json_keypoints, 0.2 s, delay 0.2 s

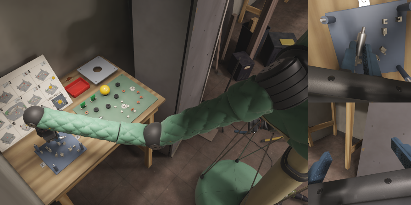R 243 -120 693, 80 58 -14, 59 -73 34, 110. L 726 772 937, 0 -18 -98, -96 29 -5, 14. Base. Camera -17 894 1983, 44 -45 -78, -69 -72 3
{"right": {"points": [147.2, -189.7, 710.3, 204.6, -72.4, 670.6, 281.7, -167.1, 715.2]}, "left": {"points": [726.0, 793.7, 1054.7, 709.1, 777.3, 935.8, 742.0, 767.4, 937.5]}, "base": [0.0, 0.0, 0.000]}

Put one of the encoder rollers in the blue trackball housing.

{"right": {"points": [147.1, -189.9, 710.3, 204.5, -72.5, 670.6, 281.6, -167.2, 715.2]}, "left": {"points": [729.9, 826.0, 1054.5, 721.5, 799.3, 937.4, 741.5, 799.1, 937.7]}}
